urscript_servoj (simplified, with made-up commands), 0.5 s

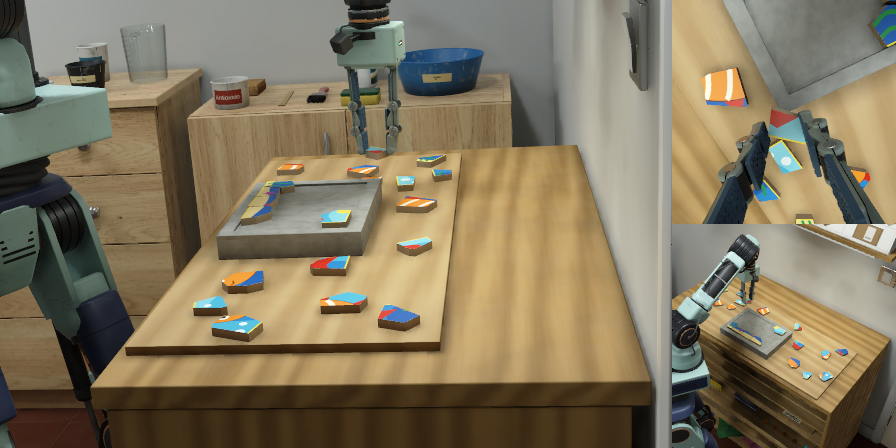R joints -21 54 39 83 -37 56 -40, 431 416 111, -1 1 -100, -94 -33 0, 35. Torso joints 414. Base. Camera 1460 -954 491, -61 74 -29, 78 62 -7
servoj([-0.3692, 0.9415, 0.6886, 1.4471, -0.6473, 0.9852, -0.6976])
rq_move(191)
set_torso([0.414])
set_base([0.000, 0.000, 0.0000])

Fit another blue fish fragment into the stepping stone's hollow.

servoj([-0.2127, 0.8043, 0.5282, 1.6626, -0.5096, 0.8203, -0.1411])
rq_move(255)
set_torso([0.413])
